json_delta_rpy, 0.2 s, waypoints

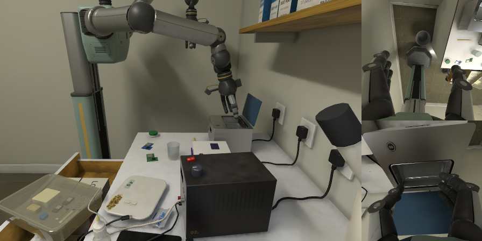R 693 -392 160, 30 1 -96, 0 100 0, 74, tips 0 -48 145, 23 44 146, 0 44 146, -23 44 146. L 517 -26 431, 0 0 -100, 0 -100 0, 126, tips 0 76 145, 23 -74 147, 0 -74 147, -23 -74 147. Camera 481 -1253 427, -2 94 -34, 100 2 0

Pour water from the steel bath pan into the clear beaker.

{"right": {"position": {"x": 1.8, "y": -0.1, "z": -6.7}, "thumb": {"thumb_x": 0.0, "thumb_y": 0.8, "thumb_z": -0.5}, "index": {"index_x": 0.0, "index_y": 1.2, "index_z": -0.1}, "middle": {"middle_x": 0.0, "middle_y": 1.2, "middle_z": -0.1}, "ring": {"ring_x": 0.0, "ring_y": 1.2, "ring_z": -0.1}}, "left": {"position": {"x": -0.1, "y": -0.1, "z": 0.0}, "rotation": {"roll": -0.1, "pitch": -0.1, "yaw": 0.0}}}
